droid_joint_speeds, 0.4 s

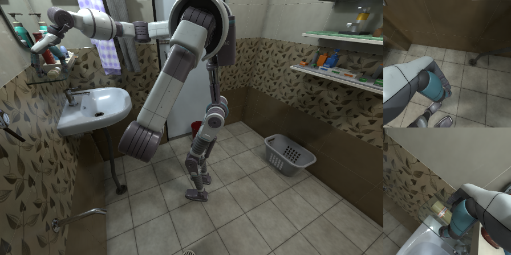R joints 92 3 -75 74 69 -65 18, 730 303 1176, -3 3 -100, 61 79 1, 69, tips 21 16 153, 30 119 157, 6 93 155. L joints 27 52 -77 115 15 -69 157, 341 168 640, 10 -54 -83, -23 -83 51, 0, tips 20 -47 153, 25 -64 155, 9 -55 85. Torso joints 557. Base. Camera -146 913 1417, 20 -78 -59, -97 -25 1

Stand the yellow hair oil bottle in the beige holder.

[0.04, -0.01, -0.09, 0.10, -0.28, -0.10, 0.65, 0.37, 0.000, 0.004, 0.000, 0.000, 0.000, -0.003, -0.001, 0.008, 0.001, 0.00, 0.00, 0.00, 0.00, 0.00, 0.00, 0.00, 1.00, 0.000, 0.000, 0.000, 0.000, 0.000, 0.000, 0.000, 0.000, 0.000, 0.001, 0.000, 0.000, 0.000]
